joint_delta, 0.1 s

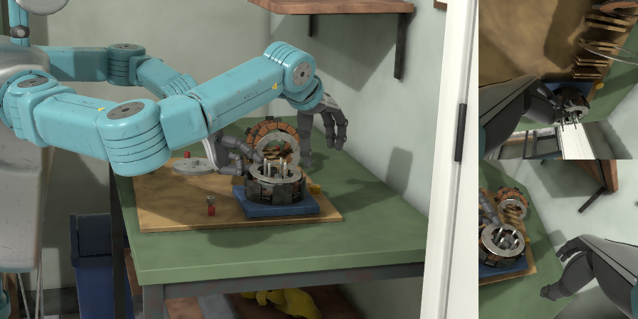R joints 116 80 -82 91 104 -62 -17, 585 -437 157, 15 7 -99, 88 44 17, 70, tips 15 4 124, 21 89 125, 4 89 125. L joints 105 -5 -94 85 61 -43 -131, 553 -250 85, 52 -85 -6, 17 3 99, 0, tips 15 -40 124, 17 -52 126, 7 -45 63. Torso joints 138. Base. Camera -154 -1614 561, 42 86 -29, 90 -44 1

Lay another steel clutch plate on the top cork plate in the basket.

R499500500500500501500501t500499500i500500500m500500500 L496491496488508490488500t502489496i502511496m500500500 B500500500
